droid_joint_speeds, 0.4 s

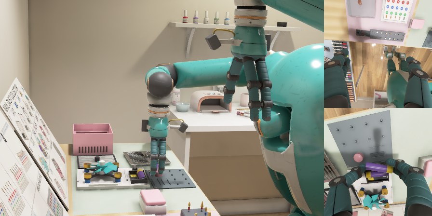R joints 89 52 -62 112 82 -95 -2, 444 -107 55, 1 -1 -100, 16 99 -1, 53, tips 0 -36 145, 12 27 146, -12 41 147. L joints 115 94 -56 114 -60 111 -35, 383 302 318, 0 0 -100, 0 -100 0, 126, tips 0 75 145, 12 -74 147, -12 -74 147. Torso joints 420. Base. Camera 746 1070 481, -25 -95 -21, -97 25 4

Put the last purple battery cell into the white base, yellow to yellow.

[-0.01, -0.02, 0.07, -0.15, 0.00, -0.03, 1.64, 0.70, 0.000, 0.000, 0.000, 0.000, 0.000, 0.000, 0.000, 0.000, 0.000, 0.00, 0.00, 0.00, 0.00, 0.00, 0.00, 0.00, 0.00, 0.000, 0.000, 0.000, 0.000, 0.000, 0.000, 0.000, 0.000, 0.000, 0.000, 0.000, 0.000, 0.000]
